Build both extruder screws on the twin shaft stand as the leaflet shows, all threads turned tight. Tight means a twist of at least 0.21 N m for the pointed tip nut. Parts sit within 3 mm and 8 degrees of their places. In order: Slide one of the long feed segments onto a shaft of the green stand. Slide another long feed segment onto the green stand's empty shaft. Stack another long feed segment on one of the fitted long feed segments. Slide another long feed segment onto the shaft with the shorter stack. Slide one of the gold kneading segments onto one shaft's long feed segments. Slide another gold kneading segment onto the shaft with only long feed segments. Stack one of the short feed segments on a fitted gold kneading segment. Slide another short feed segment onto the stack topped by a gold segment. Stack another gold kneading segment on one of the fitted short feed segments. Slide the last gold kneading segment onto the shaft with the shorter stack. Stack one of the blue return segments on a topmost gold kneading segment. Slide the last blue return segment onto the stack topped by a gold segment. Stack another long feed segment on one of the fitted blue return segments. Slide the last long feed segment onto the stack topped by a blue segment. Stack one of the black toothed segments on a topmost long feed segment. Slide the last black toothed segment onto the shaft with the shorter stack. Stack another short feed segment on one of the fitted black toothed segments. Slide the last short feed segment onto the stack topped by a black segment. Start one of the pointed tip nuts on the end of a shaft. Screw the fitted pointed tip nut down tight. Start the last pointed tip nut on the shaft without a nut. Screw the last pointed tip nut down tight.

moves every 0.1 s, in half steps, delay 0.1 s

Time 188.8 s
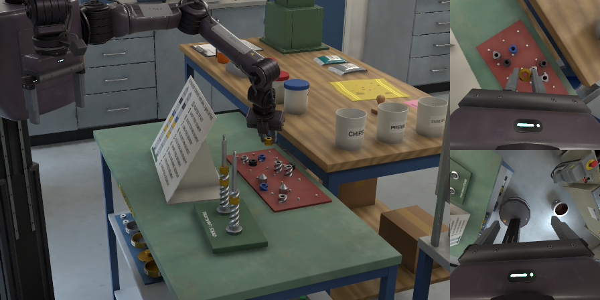C523 R414616568500600500443500418110e338541560 L534699734516587547595500468026e473600739

L491448408500524500500
L488452406500524500500e515480469
L486454405500524500500e519480462
L485456404500524500500e520472455
L484460405500524500500e520464448
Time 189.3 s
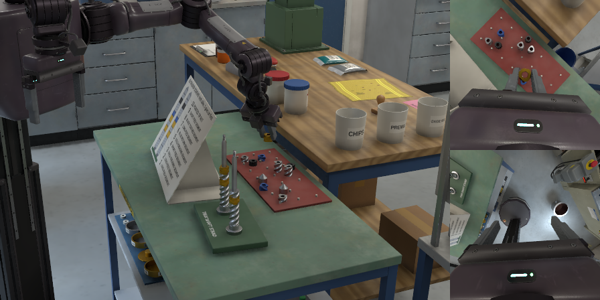C523 R414616568500600500443500418110e338541560 L532686708527587542585500447026e475595734

L481460406500524500500e519464442
L479460405500524500500e516462440
L478462403500524500500e513464436
L475464404500524500500e510466434
L470464403500524500500e504458432
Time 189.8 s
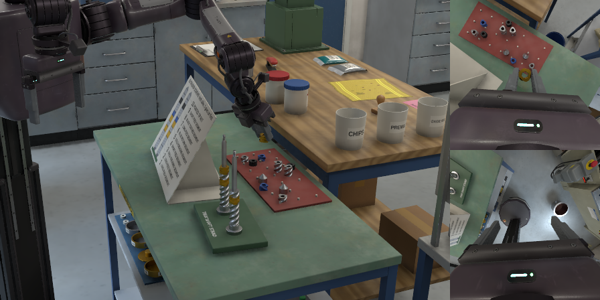C523 R414616568500600500443500418110e337541560 L527675682536586535570500429026e479584720

L470464403500524500500e499452426
L469464405500524500500e495456428
L467466405500524500500e489458429
L466466410500524500500e485460431
L468470421500522500500e486472441
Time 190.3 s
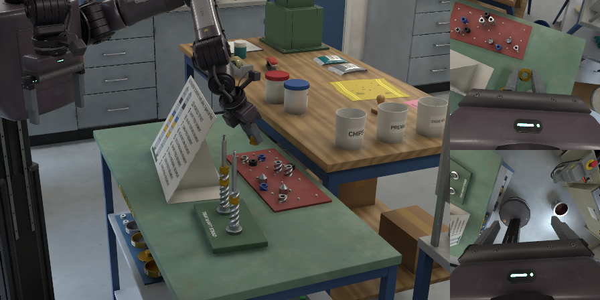C523 R414616568500600500443500418110e337541560 L519666655543586526552500415026e478572701

L470474432499518502500e489484453
L477480449499514502500e491490467
L486486468500508500500e490486473
L492492487498504499500
L497496498
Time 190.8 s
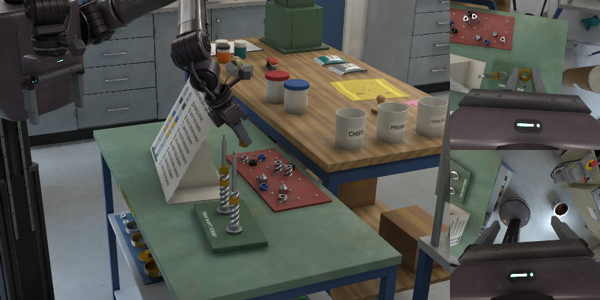C523 R413616568500600500443500418110e337541560 L512660638546586520538500408026e475566690

hold
hold
hold
hold
L498500503
hold
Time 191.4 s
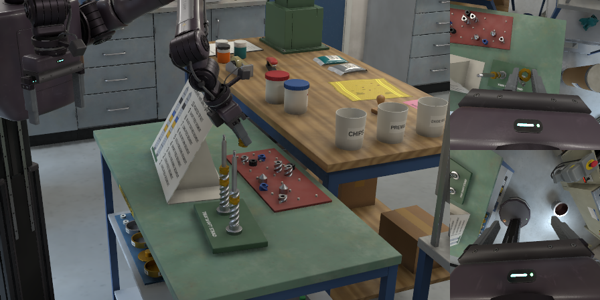C523 R413616568500600500443500418110e337541560 L512660638547586519538500407026e475566690

hold
hold
L488498499
L479498495
L476500493e494494481
L476500493e491490479
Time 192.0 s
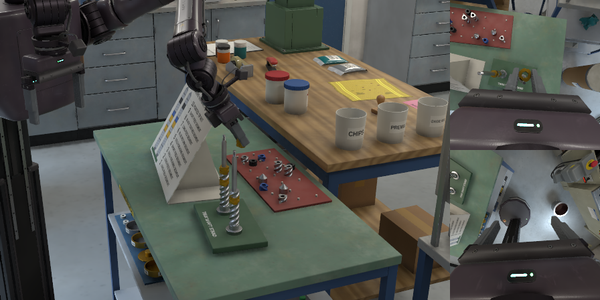C523 R414616568500600500443500418110e337541560 L510660637547586519538500407026e475566689

L482502495500502500500e491492481
L490506497e494496484
L494508501e498500486
L496512502
L498516503
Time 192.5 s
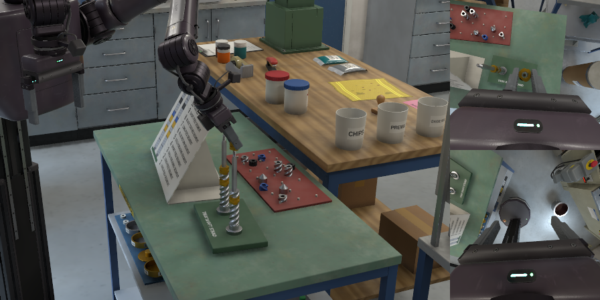C523 R413616568500600500443500418110e337541560 L506662636547586519537500407026e473563686

L499518502
L499520502
L499522502
L499528502
L499534502e510530490
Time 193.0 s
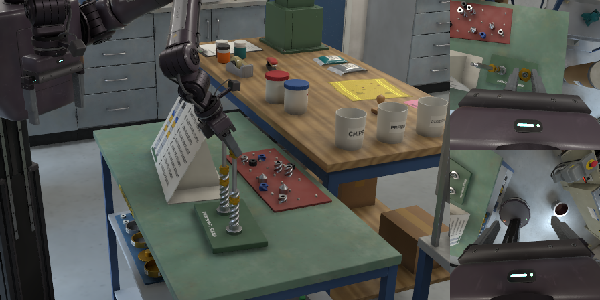C523 R413616568500600500443500418110e337541560 L506667636547586519537500407026e474566684

L498548503
L498560503
L499566502
L499564502
L499550502
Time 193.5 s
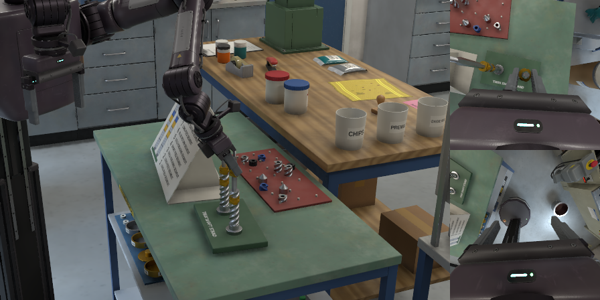C523 R413616568500600500443500418110e337541560 L506682636547587519537500407026e476576680

L499534502
L499522502e505526496
L499512504
L499504504
hold
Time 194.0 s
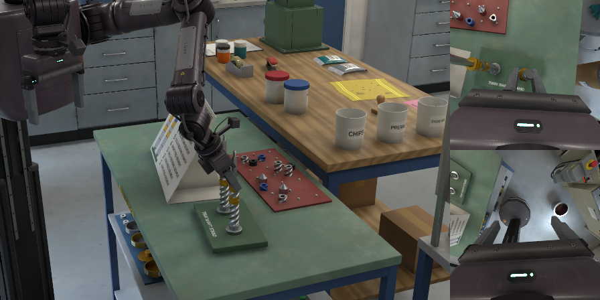C523 R413616568500600500443500418110e337541560 L506691636547586518537500407026e478583679

hold
L499498502
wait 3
L499498502500500500510
L499498502500500500508
hold
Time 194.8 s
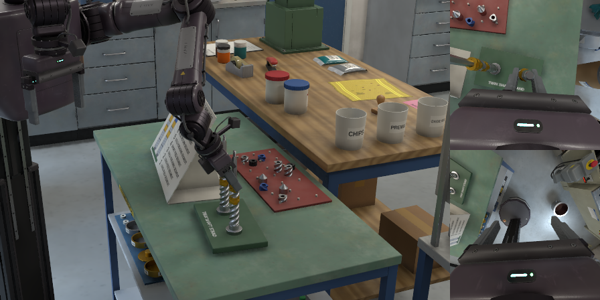C523 R413616568500600500443500418110e337541560 L506691636546587519537500407026e478583678

hold
hold
L498484503
L498460503
L498430503
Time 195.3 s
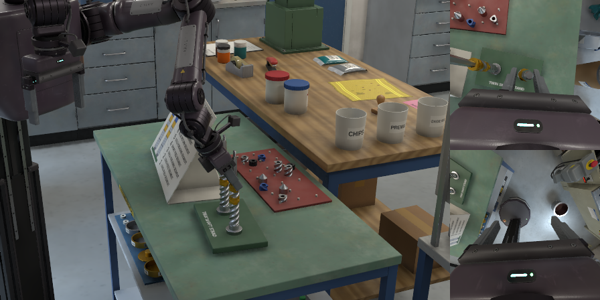C523 R413616568500600500443500418110e337541560 L506689636547587519537500407034e478582679

L498406503
L499396502
L499396502e480440518
L501412508502502501500e474434516
L502430514499508504500e480448525
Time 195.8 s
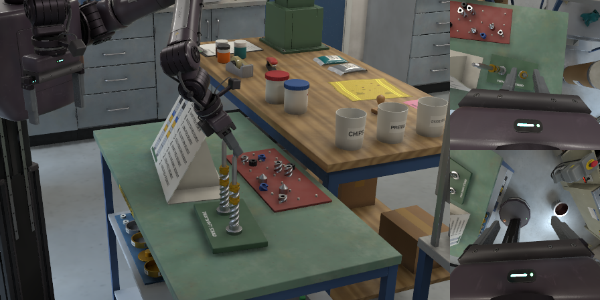C523 R413616568500600500443500418110e337541560 L506663636547587518537500407034e475568686

L508456523499514509500
L513478534498522513500
L514494542497528515500
L513498544497532515500e508518586
L512500545496532517500e503522586
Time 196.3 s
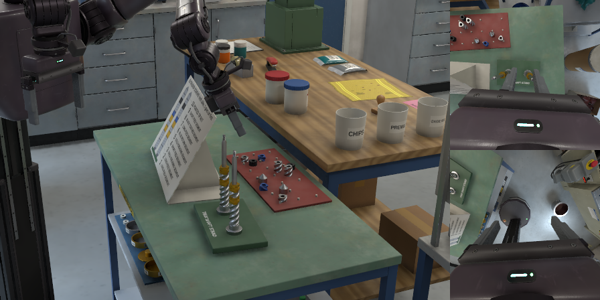C523 R413616568500600500443500418110e337541560 L509655644540591508518501402034e473560702

L510504544496532517500
L510506541496532517500e498528569
L511510540498534516500e499538563
L511512540498534516500e501544554
L510514541497532518500e498538548
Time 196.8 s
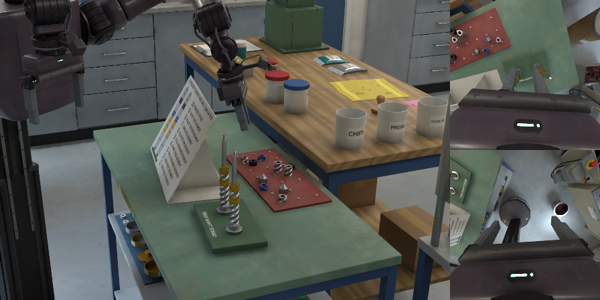C523 R413616568500600500443500418110e337541560 L513657655525597495486498401034e473568724

L508516540496532517500e497536539
L508518540497532515500e498536530
L508520540498532516500
L507522539497532518500
L505526538496532517500
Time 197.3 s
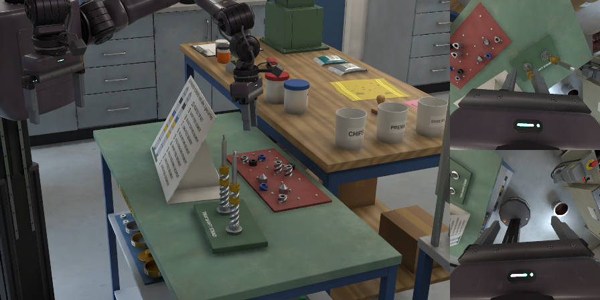C523 R414616568500600500443500418110e337541560 L516662666506599487458491410034e472578735

L506526536497532515500e507518497
L505528538497532515500e510516490
L507530539495534511500e509516491
L509532536492534504500e504522501
L509536536489532495500e497526515
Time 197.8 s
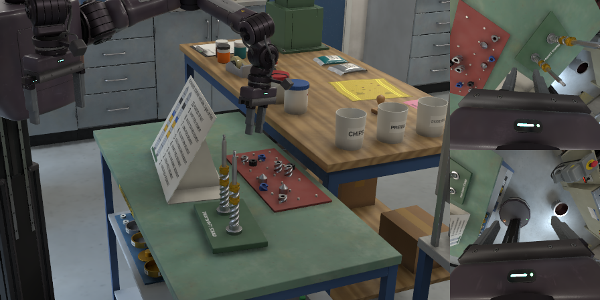C523 R414616568500600500443500418110e338541560 L519671676489598484434480428034e473582736

L512538535486532488500e490532527
L510538534486532488500e489536529
L510538534486530488500e489538526
L511540532486530488500e489528522
L511542530486532488500e494522513
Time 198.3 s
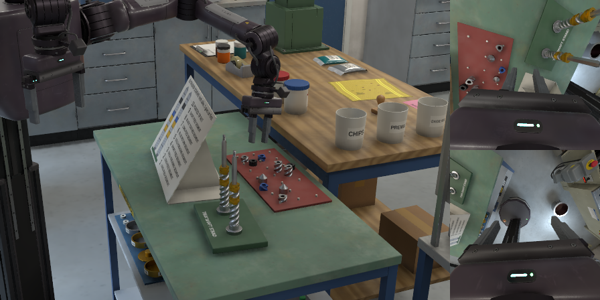C523 R414616568500600500443500418110e337541560 L523682686491596474414480453034e470591743

L509540529485532487500e492520511
L506542529485532487500e495516511
L506542529486532488500
L506542529485530490500
L507542525485530490500
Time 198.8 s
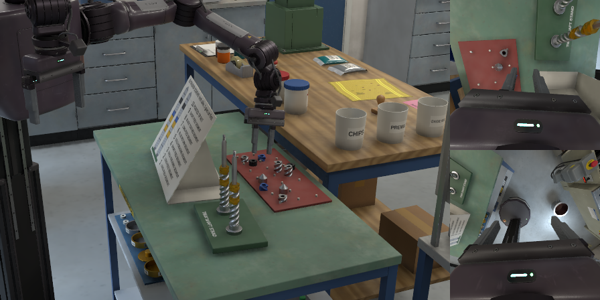C523 R414616568500600500443500418110e337541560 L526694694492593464402486485034e468596747

L507544525486532488500
L505542523485532487500
L504538522486528488500
L502532521488524489500
L500524514491520491500
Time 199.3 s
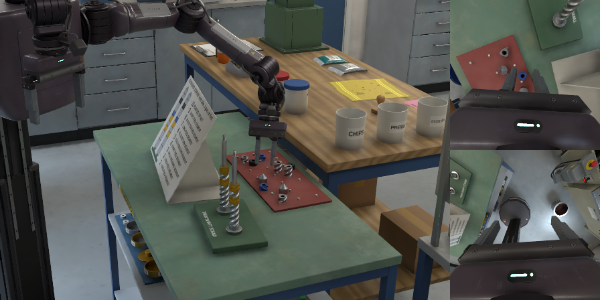C523 R414616568500600500443500418110e337541560 L528706701490588454401496515034e470600744

L499516509495514494500
L499506504497508498500
hold
hold
L497498500
